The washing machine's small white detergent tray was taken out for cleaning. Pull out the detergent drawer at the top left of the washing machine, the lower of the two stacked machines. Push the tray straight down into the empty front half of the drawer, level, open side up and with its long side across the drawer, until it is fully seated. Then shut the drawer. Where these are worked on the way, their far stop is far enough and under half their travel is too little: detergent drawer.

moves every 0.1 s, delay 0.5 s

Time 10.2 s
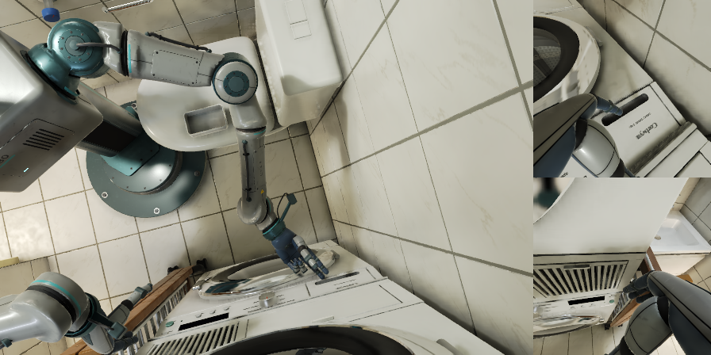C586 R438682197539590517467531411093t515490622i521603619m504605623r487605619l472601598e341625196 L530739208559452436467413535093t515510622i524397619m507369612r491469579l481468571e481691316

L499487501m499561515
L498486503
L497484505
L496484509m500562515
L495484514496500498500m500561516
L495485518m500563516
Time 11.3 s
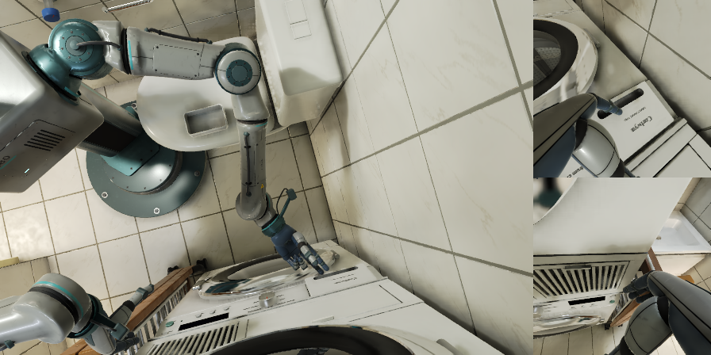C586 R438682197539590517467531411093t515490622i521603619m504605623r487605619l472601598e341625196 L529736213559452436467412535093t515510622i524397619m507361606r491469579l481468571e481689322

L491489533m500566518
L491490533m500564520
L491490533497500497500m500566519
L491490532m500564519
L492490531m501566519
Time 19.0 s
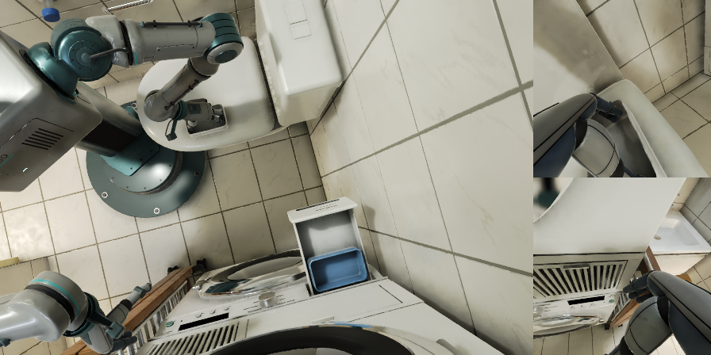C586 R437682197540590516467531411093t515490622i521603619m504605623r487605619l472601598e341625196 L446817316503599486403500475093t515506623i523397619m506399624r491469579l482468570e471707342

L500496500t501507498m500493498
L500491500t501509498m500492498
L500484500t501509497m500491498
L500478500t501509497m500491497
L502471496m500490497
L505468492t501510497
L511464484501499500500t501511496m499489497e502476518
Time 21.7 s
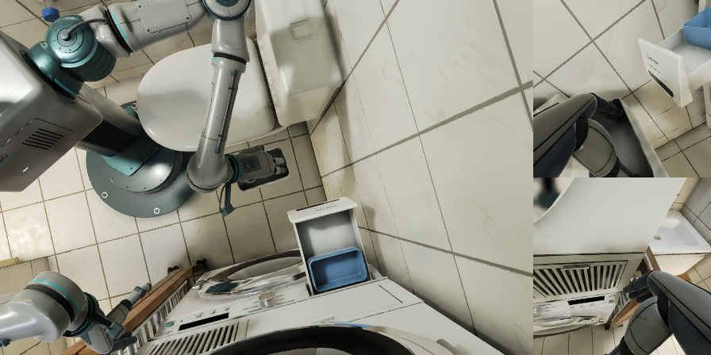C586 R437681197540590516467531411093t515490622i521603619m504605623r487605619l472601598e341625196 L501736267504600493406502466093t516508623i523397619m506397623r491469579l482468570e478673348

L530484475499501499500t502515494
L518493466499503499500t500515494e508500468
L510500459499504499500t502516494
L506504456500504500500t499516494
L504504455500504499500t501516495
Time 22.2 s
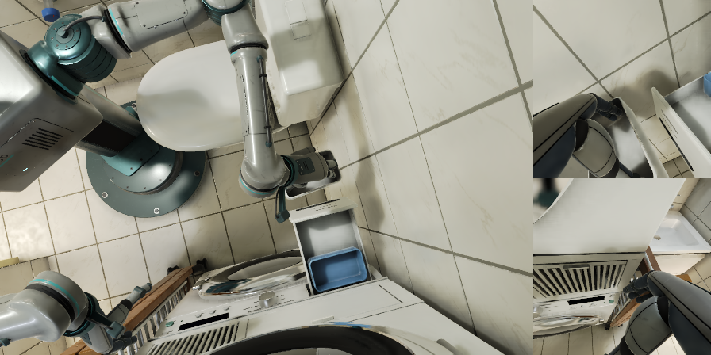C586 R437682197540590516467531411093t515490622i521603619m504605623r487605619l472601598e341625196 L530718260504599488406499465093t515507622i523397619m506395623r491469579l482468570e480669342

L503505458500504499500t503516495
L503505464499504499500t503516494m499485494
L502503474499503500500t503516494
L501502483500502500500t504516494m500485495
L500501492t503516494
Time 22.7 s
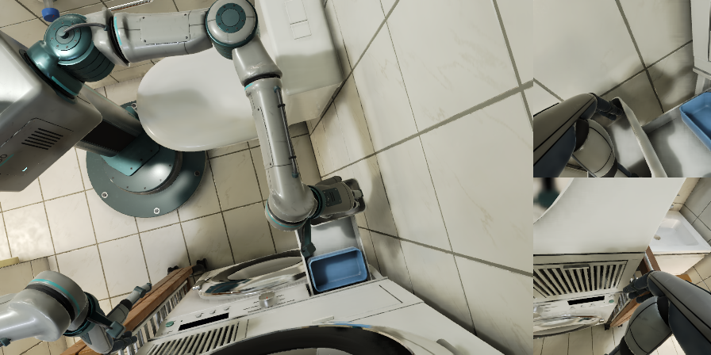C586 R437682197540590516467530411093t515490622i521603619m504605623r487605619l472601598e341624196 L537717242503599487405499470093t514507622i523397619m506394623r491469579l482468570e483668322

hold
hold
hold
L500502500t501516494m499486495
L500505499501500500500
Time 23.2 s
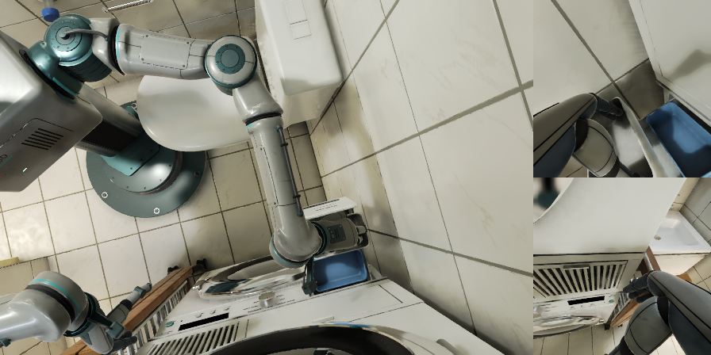C586 R437682197540590516467531411093t515490622i521603619m504605623r487605619l472601598e341624196 L538718227503599487403499475093t516507623i523397619m506394623r491469579l482468570e482669310

L500510499502499501500
L501513499503499501500
L501517500503499501500
L500518499502499501500e499510494
L499520499m499487495
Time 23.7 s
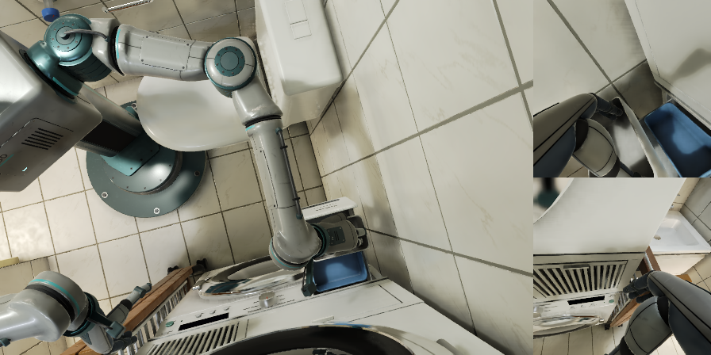C586 R437682197540590516467531411093t515490622i521603619m504605623r487605619l472601598e341624196 L538720227503599487403500475093t517507623i523397619m507394623r491469579l482468570e482669310

L500522500
L501522500500500500500
L500522500
L500519500
L500516500
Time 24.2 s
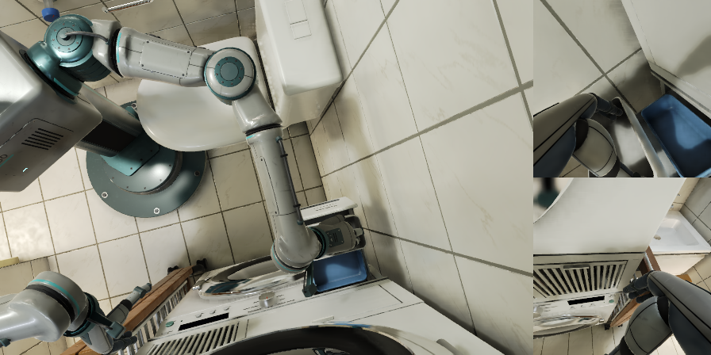C586 R437682197540590517467531411093t515490622i521603619m504605623r487605619l472601598e341625196 L538729227501600491404499473093t517507623i523397619m506394623r491469579l482468570e482673307

L500513500
L500511500
L500509500
L500508500
L500506500
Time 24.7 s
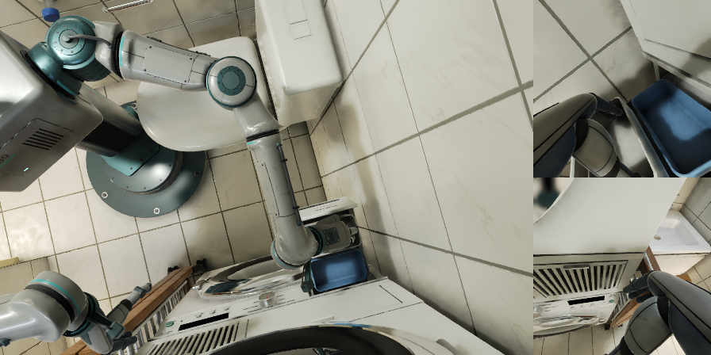C586 R437682197540590516467531411093t515490622i521603619m504605623r487605619l472601598e341625196 L538740226501600491404499473093t517507623i523397619m506395623r491469579l482468570e481678305

L500504500
Lm499487495
L500504501
hold
hold
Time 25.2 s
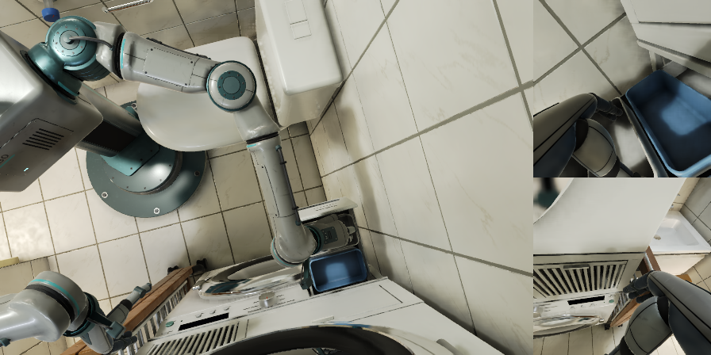C586 R437681197540590516467531411093t515490622i521603619m504605623r487605619l472601598e341625196 L538744226502600491404499473093t516507623i523397619m506395623r491469579l482468570e481679305

Lt500503497i500505501m500500498
Lt499497500i500503501m500502500r500500499
Lt499480501i500510502m500512501r500501497l501501498
Lt500465498i499516503m499519501r500501496l501501496
Lt501461495i499519503m499523500r500501496l502501496
Lt502469492i499521502m500522497r500501496l502500496
Lt499523500i501494499m501493499r500499502l500499502
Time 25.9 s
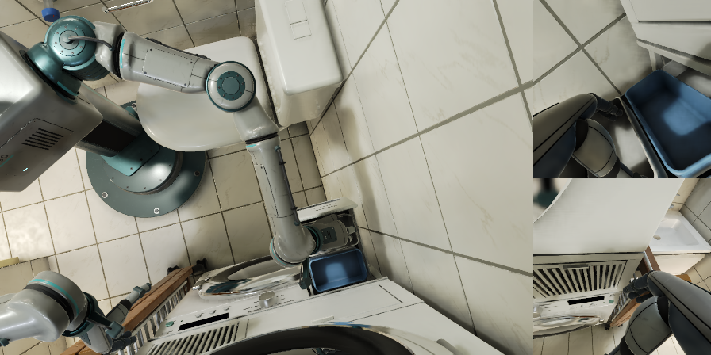C586 R437682197540590516467531411093t515490622i521603619m504605623r487605619l472601598e341625196 L538744227502600491404500473089t516503623i523400620m507398622r491469578l482468570e481679305

L500499500l499499504
Ll499499504
L500500500r500499501
L500499500l500499502
L500495500
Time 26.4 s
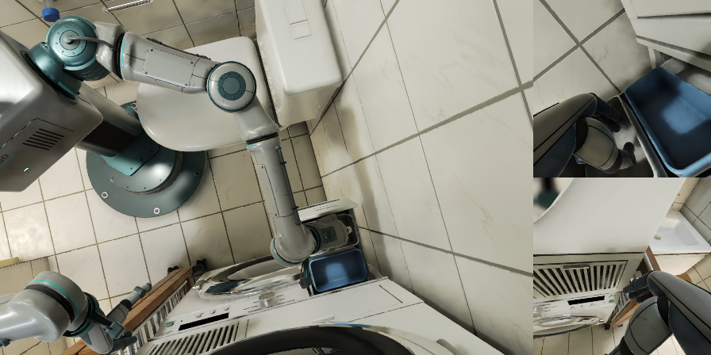C586 R437682197540590516467531411093t515490622i521603619m504605623r487605619l472601598e341625196 L538745227501600491404499474028t517466619i522422624m506423622r492470575l483469565e481680305

L500488500
L500479500l500500501
L500471500
L500463500
L498461504499500500500
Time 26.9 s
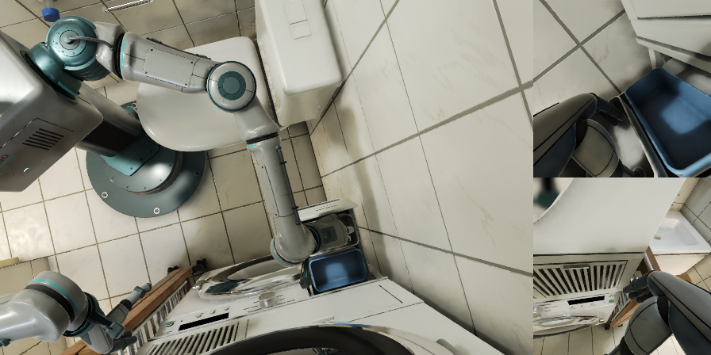C586 R437682197540590516467531411093t515490622i521603619m504605623r487605619l472601598e341625196 L538743227501600491404499473074t515497622i524408622m507408622r491468578l482467570e481679305

L496463510498500499500
L495472522495500496500
L492482537491500494500e503499558
L489492549488500492500e498507572
L487497554487499491500e490509575
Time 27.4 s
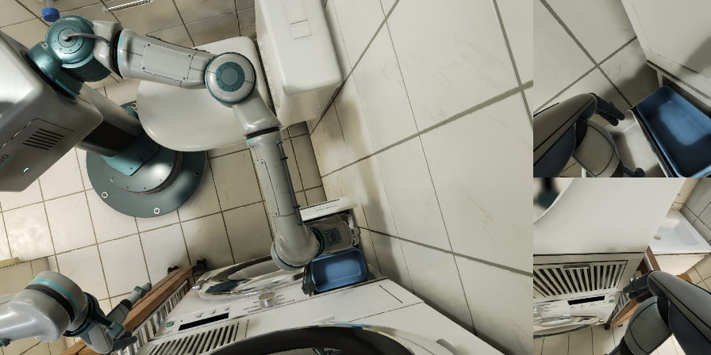C586 R437682197540590517467531411093t515490622i521603619m504605623r487605619l472601598e341625196 L538726228502599490404499473074t515497622i524408622m507408622r491468578l482468570e482671308

L488504550486499490500e484510570
L492512538484500490500e479510557
L497521527483500489500e480509543
L502529516482499488500e486508527
L504533508482499488500e491508514
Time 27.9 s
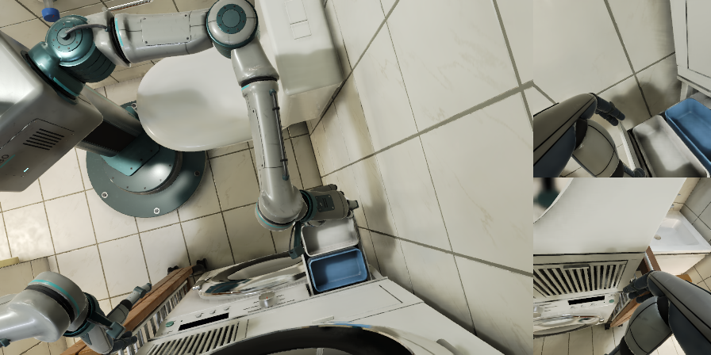C586 R437681197540590517468531411093t515490622i521603619m504605623r487605619l472601598e341625196 L532719250516594471404508472074t515497622i524408622m507408622r491468578l482468570e481671338

L504534506482499488500e495509506
L504530505484500490500
L503521503489500493500
L501512502493500496500
L500505501
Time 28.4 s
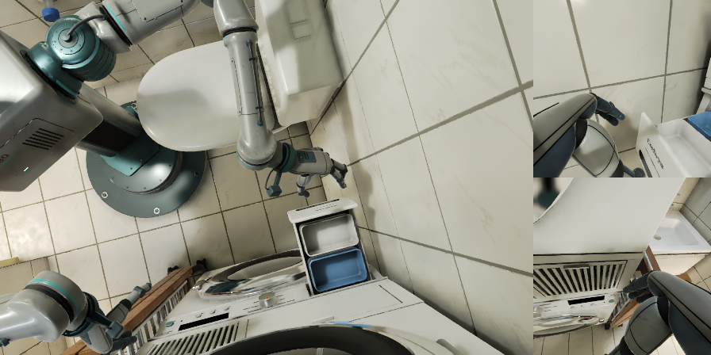C586 R437682197540590517467531411093t515490622i521603619m504605623r487605619l472601598e341625196 L532730259534577446407518468074t515497622i524408622m507408622r491468578l482468570e472676359

hold
hold
L501500497500499500500
L502500493
L504500488
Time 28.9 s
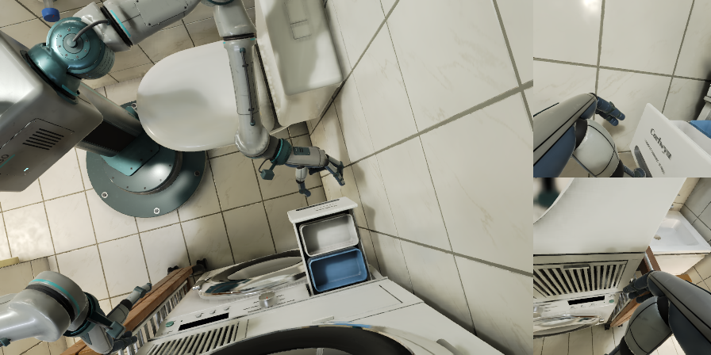C586 R437682197540590516467531411093t515490622i521603619m504605623r487605619l472601598e341625196 L534739260541562433409522465074t515497622i524408622m507408622r491468578l482468570e472679359

L504500485
L504500485
L503500486
L504499486
L504499485
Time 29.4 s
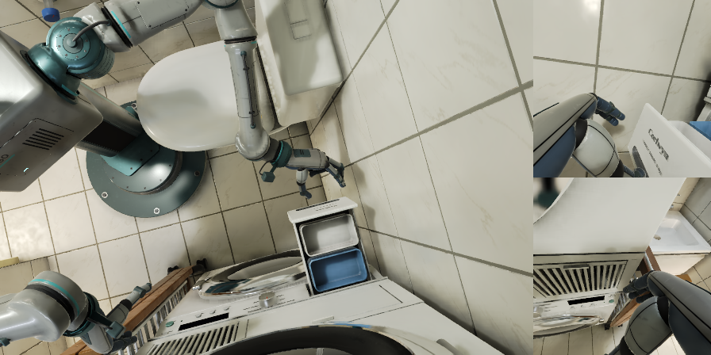C586 R437682197540590516467531411093t515490622i521603619m504605623r487605619l472601598e341625196 L535739258542562433409522464074t515497622i524408622m507408622r491468578l482468570e474679356

L505500480
L506501475
L508501468t503500500
L509500463t503501500e508508467
L510500459
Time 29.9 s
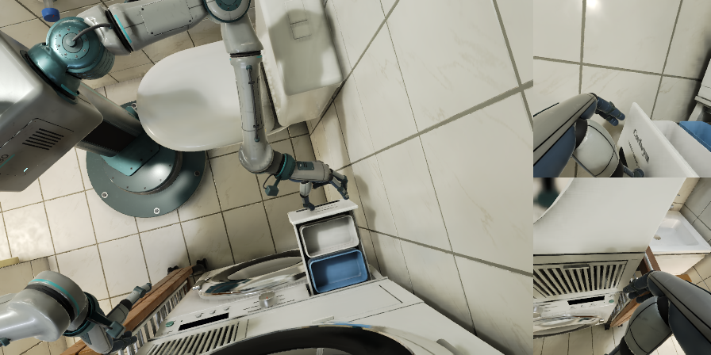C586 R437681197540590516467531411093t515490622i521603619m504605623r487605619l472601598e341625196 L537739250542562433409523464074t513497622i524408622m507408622r491468578l482468570e477680349

L510501459
L510500458t504501500
L510500459
L509500462t504501501
L508500467
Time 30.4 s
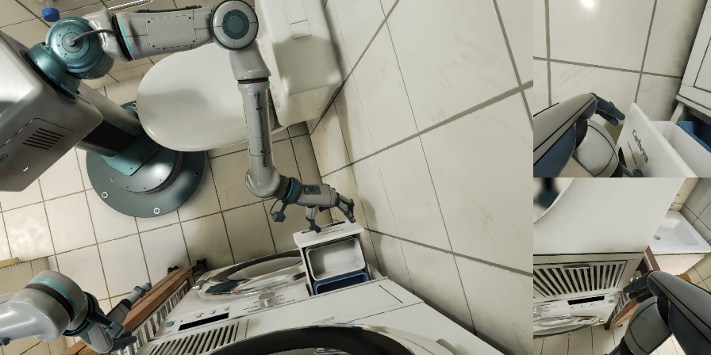C586 R437682197540590516467530411093t515490622i521603619m504605623r487605619l472601598e341625196 L542739230542562433409523464074t514497622i524408622m507408622r491468578l482468570e481683333

L506500473t504502501e495508473
L504500479
L503501485t504502500
L503500489
L502500492
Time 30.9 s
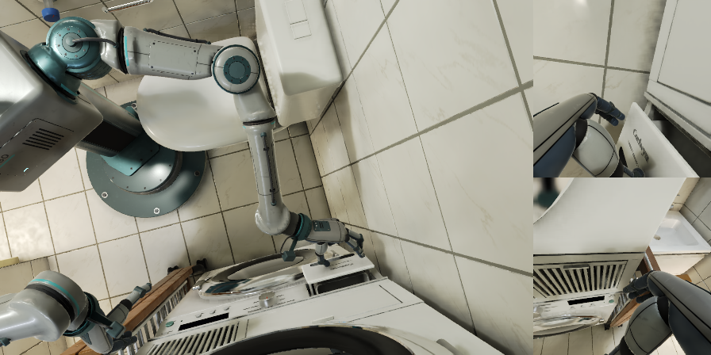C586 R437682197540590516467531411093t515490622i521603619m504605623r487605619l472601598e341625196 L547739211542562433409523464074t514497622i524408622m507408622r491468578l482468570e482686313

L501500495
Lt499500500
Lt499500500
L501501500
hold
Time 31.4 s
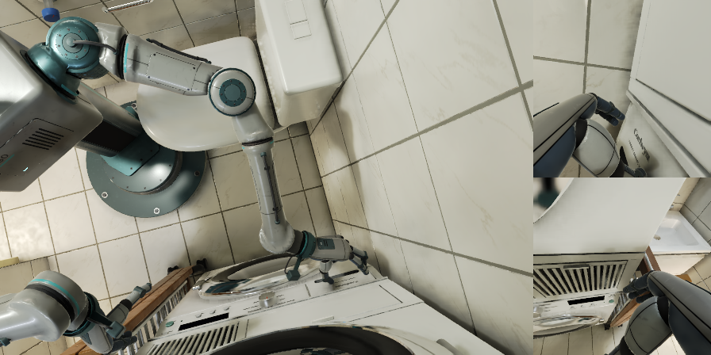C586 R437682197540590516467531411093t515490622i521603619m504605623r487605619l472601598e341625196 L548739204542562433409523464075t517498622i524408622m507408622r491468578l482468570e480688305

hold
Lt499499499
L499500503t499510500i500491498m500490501
L496498508t499513499i500488497m500487500
L492495517t500511500
L487493526
L484492533
L483492535
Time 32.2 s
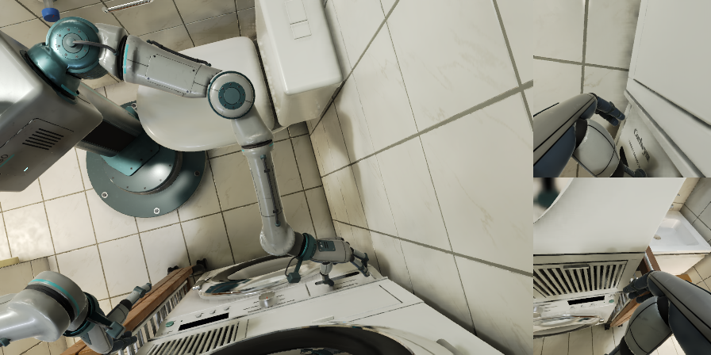C586 R437682197540590517467531411093t515490622i521603619m504605623r487605619l472601598e341625196 L548739204542562433410523464078t515499622i524407622m507406623r491468578l482468570e480688305

L485492530
L489495520500500500500
L494497511
L498499504
hold
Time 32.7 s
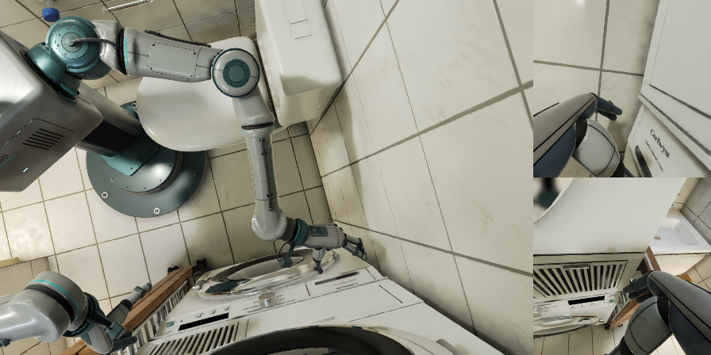C586 R437682197540590517467531411093t515490622i521603619m504605623r487605619l472601598e341625196 L541735219542561434410523464093t515510622i524396619m507395622r491468578l482468570e482683321

hold
hold
hold
hold
hold
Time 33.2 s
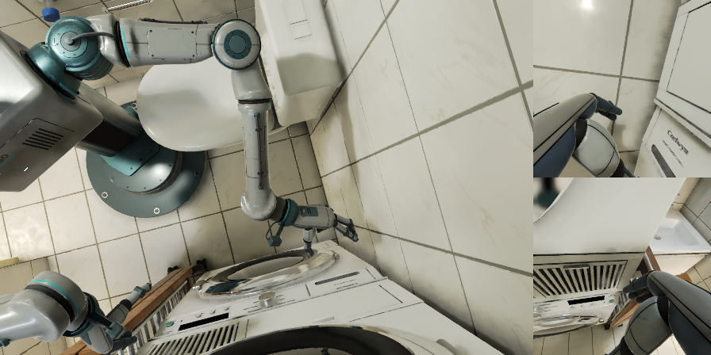C586 R437682197540590517467531411093t515490622i521603619m504605623r487605619l472601598e341625196 L538734224542561433410523464093t515510622i524396619m507395622r491468578l482468570e482681327

hold
hold
hold
hold
hold
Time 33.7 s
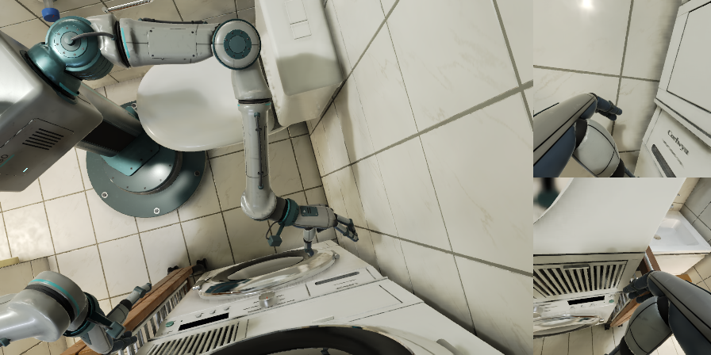C586 R437682197540590516467531411093t515490622i521603619m504605623r487605619l472601598e341625196 L538734224542561433410523464093t515510622i524396619m507395622r491468578l482468570e482682327

hold
hold
hold
hold
hold
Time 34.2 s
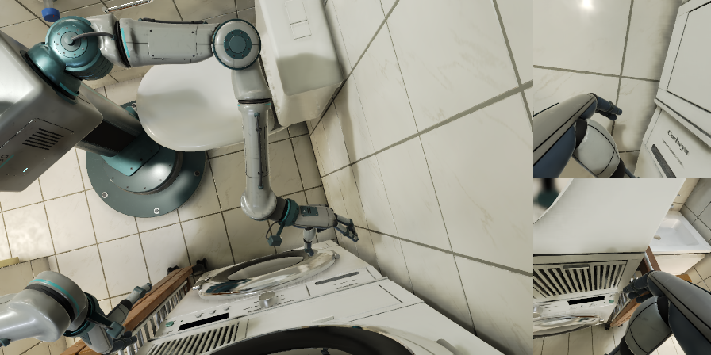C586 R437682197540590516467531411093t515490622i521603619m504605623r487605619l472601598e341625196 L538734224542561433410523464093t515510622i524396619m507395622r491468578l482468570e482682327

done
